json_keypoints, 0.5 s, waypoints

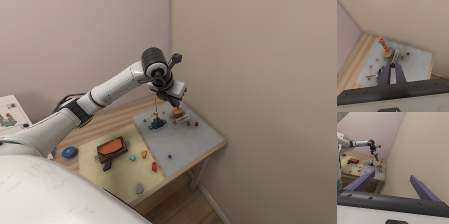R 279 -335 488, 67 66 -34, 74 -62 26, 128. L 545 214 170, 50 -3 -86, -5 -100 0, 15. Base. Head 28 43. Camera 144 38 519, 65 34 -68, 46 -89 0
{"right": {"points": [198.4, -413.8, 529.1, 223.9, -289.0, 468.6, 333.7, -380.3, 507.5]}, "left": {"points": [484.5, 216.8, 273.5, 544.1, 196.3, 170.0, 546.0, 230.9, 170.0]}, "base": [0.0, 0.0, 0.000], "head": [0.482, 0.744]}

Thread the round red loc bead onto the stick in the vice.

{"right": {"points": [198.3, -413.5, 529.3, 223.9, -288.8, 468.6, 333.6, -380.2, 507.6]}, "left": {"points": [466.0, 293.7, 316.4, 526.9, 279.9, 212.8, 526.0, 310.8, 212.8]}}
